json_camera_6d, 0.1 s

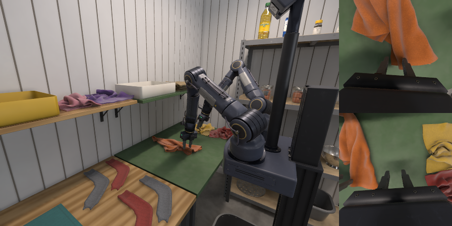R 239 110 1308, -29 85 44, 57 -21 79, 33. L 125 237 1144, -8 91 41, 90 -11 42, 38. Base. Camera 585, 1 -96 -27
{"right": {"position": [0.239, 0.110, 1.308], "rotation": [-0.766, -0.479, 0.429, 0.575, -0.209, 0.791], "gripper": 0.033}, "left": {"position": [0.125, 0.237, 1.144], "rotation": [-0.428, -0.402, 0.809, 0.901, -0.113, 0.420], "gripper": 0.038}, "base": [0.000, 0.000, 0.000]}

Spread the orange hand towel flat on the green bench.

{"right": {"position": [0.239, 0.110, 1.308], "rotation": [-0.766, -0.479, 0.429, 0.575, -0.209, 0.791], "gripper": 0.033}, "left": {"position": [0.126, 0.238, 1.144], "rotation": [-0.437, -0.403, 0.804, 0.896, -0.113, 0.430], "gripper": 0.038}, "base": [0.000, 0.000, 0.000]}
